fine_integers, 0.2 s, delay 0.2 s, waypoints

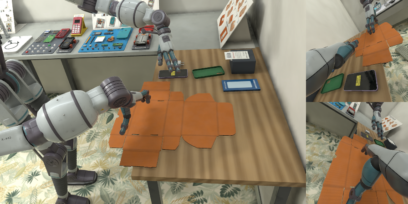R 537 -168 793, -1 -1 -100, 35 94 -1, 119, tips 21 -45 130, 30 160 130, 6 160 131. L 673 184 808, 7 -21 -97, -29 93 -23, 35, tips 73 -128 92, 37 -178 119, 6 -190 126. Base. Camera 748 -985 1531, -12 77 -62, 99 6 -11
53677,-16796,79311,-5526,-30883,95,11900,2146,-4472,13010,2990,16013,13027,556,16003,13143,67267,18416,80823,-4604,30478,-3485,3539,7257,-12784,9158,3740,-17752,11894,635,-18973,12591,0,0,0

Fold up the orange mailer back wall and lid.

53715,-16788,77463,-5570,-30885,37,11900,2179,-4441,12971,3024,16028,13020,542,16080,13185,75935,19245,81961,-2627,30510,-4383,3506,7252,-12781,9165,3738,-17808,11879,634,-18863,12698,15,0,-2
